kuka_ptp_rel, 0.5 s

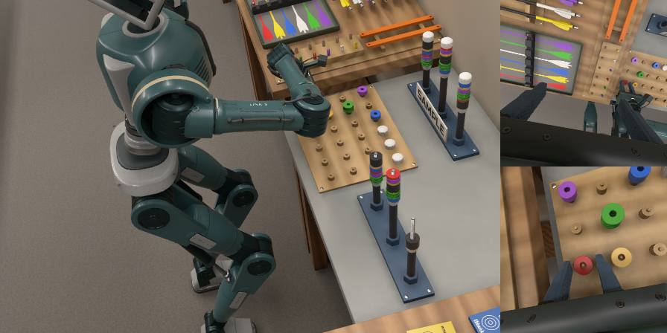R joints 73 5 -99 97 -137 84 98, 442 61 812, 47 1 -88, 0 -100 -2, 37. L joints 136 38 -123 69 -57 102 -156, 507 303 1176, 0 0 -100, 0 -100 0, 110. Torso joints 362. Base. Camera 139 -1327 2049, 3 70 -72, 97 -20 -16

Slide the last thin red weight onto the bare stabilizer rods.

R: PTP_REL {A1 0.30, A2 0.05, A3 0.29, A4 0.30, A5 0.33, A6 0.34, A7 -0.06}
R: GRIP(16.1)
